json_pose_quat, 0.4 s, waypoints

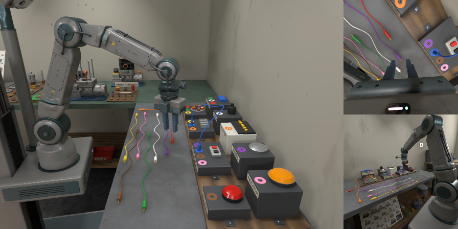R 515 -134 112, 4 3 -100, 72 -69 1, 28. Camera 366 -942 495, 17 91 -37, 98 -19 0
{"arm": {"position": [0.515, -0.134, 0.112], "rotation": [0.004, -0.919, -0.392, -0.023], "gripper": 0.028}}

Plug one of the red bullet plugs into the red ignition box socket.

{"arm": {"position": [0.537, -0.038, 0.096], "rotation": [-0.102, -0.840, -0.506, 0.165]}}
